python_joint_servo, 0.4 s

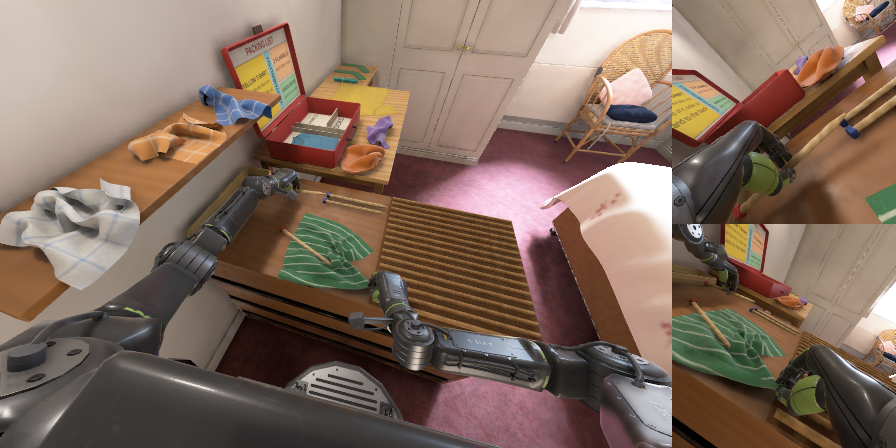R joints 41 36 -95 124 -19 -76 103, 374 -28 727, 29 28 -91, 95 2 31, 0, tips 15 45 122, 21 56 125, 4 56 124, -13 52 122, -28 54 109. L joints 44 27 -30 51 50 -28 -13, 708 307 736, 37 -6 -93, -91 15 -37, 7, tips 16 -35 124, 21 -58 126, 4 -56 125, -13 -53 122, -28 -53 110. Torso joints 351. Base. Head 12 50. Camera 98 17 1315, 63 13 -77, 21 -98 0
right.servo_j([0.712, 0.630, -1.652, 2.169, -0.331, -1.326, 1.805])
right.gripper.move(0.000)
right.move_thumb(0.015, 0.045, 0.122)
right.move_index(0.021, 0.056, 0.125)
right.move_middle(0.004, 0.056, 0.124)
right.move_ring(-0.013, 0.052, 0.122)
right.move_little(-0.028, 0.054, 0.109)
left.servo_j([0.763, 0.475, -0.527, 0.895, 0.880, -0.484, -0.223])
left.gripper.move(0.007)
left.move_thumb(0.016, -0.035, 0.124)
left.move_index(0.021, -0.058, 0.126)
left.move_middle(0.004, -0.056, 0.125)
left.move_ring(-0.013, -0.053, 0.122)
left.move_little(-0.028, -0.053, 0.110)
torso.move(0.351)
base.move(0.000, 0.000, 0.000)
head.move(0.208, 0.872)

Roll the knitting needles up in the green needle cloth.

right.move_thumb(0.017, 0.055, 0.118)
right.move_index(0.020, 0.048, 0.122)
right.move_middle(0.004, 0.054, 0.123)
left.servo_j([0.902, 0.372, -0.532, 0.544, 1.189, -0.391, -0.624])
left.gripper.move(0.000)
left.move_thumb(0.016, -0.049, 0.120)
left.move_index(0.020, -0.050, 0.123)
left.move_middle(0.004, -0.054, 0.124)
left.move_ring(-0.012, -0.051, 0.121)
left.move_little(-0.028, -0.052, 0.110)
head.move(0.206, 0.872)
